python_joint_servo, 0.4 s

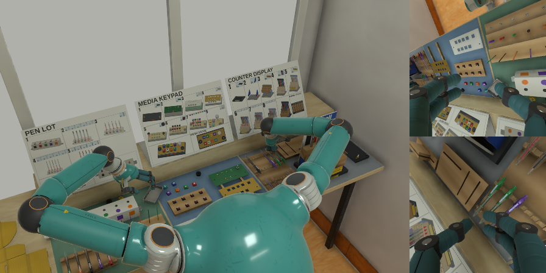R joints 80 86 -83 100 57 -71 -86, 528 -511 114, 32 -46 -82, -55 61 -56, 15, tips 0 -16 145, 12 16 147, -12 15 146. L joints 109 85 -92 117 125 -56 -65, 421 160 235, 1 -50 -87, 34 82 -47, 50, tips 0 34 145, 12 -33 147, -12 -32 146. Torso joints 462. Base. Camera -542 394 1259, 69 -35 -63, -45 -89 0
right.servo_j([1.402, 1.505, -1.440, 1.745, 1.000, -1.231, -1.507])
right.gripper.move(0.015)
right.move_thumb(0.000, -0.016, 0.145)
right.move_index(0.012, 0.016, 0.147)
right.move_middle(-0.012, 0.015, 0.146)
left.servo_j([1.909, 1.475, -1.600, 2.036, 2.184, -0.978, -1.135])
left.gripper.move(0.050)
left.move_thumb(0.000, 0.034, 0.145)
left.move_index(0.012, -0.033, 0.147)
left.move_middle(-0.012, -0.032, 0.146)
torso.move(0.462)
base.move(0.000, 0.000, 0.000)

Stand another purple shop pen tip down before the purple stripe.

right.servo_j([1.384, 1.358, -1.356, 1.419, 1.339, -1.313, -1.323])
left.servo_j([1.908, 1.475, -1.600, 2.036, 2.184, -0.978, -1.136])
left.move_index(0.012, -0.032, 0.146)
left.move_middle(-0.012, -0.033, 0.146)
